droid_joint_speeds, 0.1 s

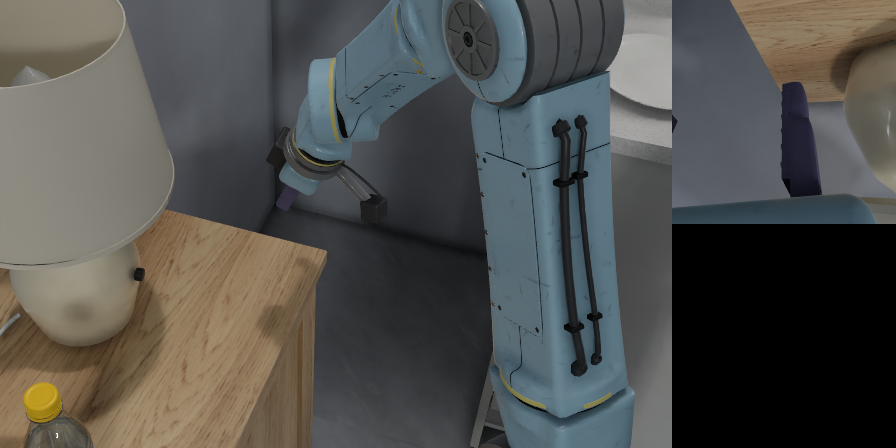R joints 44 16 0 124 21 24 -73, 412 -293 170, 37 -13 -92, 4 99 -13, 72. Torso joints 477. Camera 142 450 891, 20 -69 -70, -95 -30 3

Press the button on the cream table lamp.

[0.65, 0.18, 0.92, 0.14, 1.05, -0.56, -0.72, 0.00, 0.000]
